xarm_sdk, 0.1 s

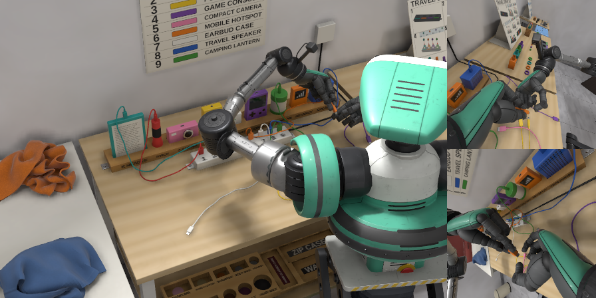R 459 17 152, -57 82 -1, 55 38 -74, 13, tips 18 27 107, 18 67 108, 6 43 74, -10 41 66, -21 39 59. L 487 29 177, -66 -41 -63, -68 69 25, 0, tips 9 -38 126, 16 -54 126, 7 -45 63, -10 -43 56, -22 -42 51. Base. Camera -926 533 1324, 73 -9 -67, -12 -99 1
right.set_servo_cartesian([458.5, 16.9, 151.7, -90.5, -42.1, 35.3])
right.set_gripper_position(114)
right.move_thumb(17.5, 27.2, 106.6)
right.move_index(17.6, 66.9, 107.5)
right.move_middle(6.5, 43.2, 74.1)
right.move_ring(-9.5, 40.5, 65.8)
right.move_little(-20.9, 38.8, 59.1)
left.set_servo_cartesian([486.5, 29.0, 177.0, 158.2, -47.0, -119.3])
left.set_gripper_position(0)
left.move_thumb(9.0, -38.5, 125.9)
left.move_index(16.1, -54.3, 126.2)
left.move_middle(6.7, -45.1, 62.8)
left.move_ring(-9.8, -43.1, 56.0)
left.move_little(-21.8, -41.9, 50.8)
base.move(0.0, 0.0, 0.0)

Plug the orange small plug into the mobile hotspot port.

right.set_servo_cartesian([459.4, 18.7, 152.3, -90.5, -41.8, 35.1])
right.move_thumb(17.6, 27.0, 106.6)
right.move_middle(6.5, 43.2, 74.2)
right.move_ring(-9.6, 40.7, 65.7)
right.move_little(-21.5, 38.7, 58.9)
left.set_servo_cartesian([486.4, 29.2, 177.2, 158.2, -47.0, -119.3])
left.move_thumb(15.6, -56.7, 120.9)
left.move_index(18.1, -39.7, 121.2)
left.move_middle(6.7, -45.1, 62.7)
left.move_ring(-10.0, -42.9, 55.9)
left.move_little(-21.4, -41.9, 50.7)
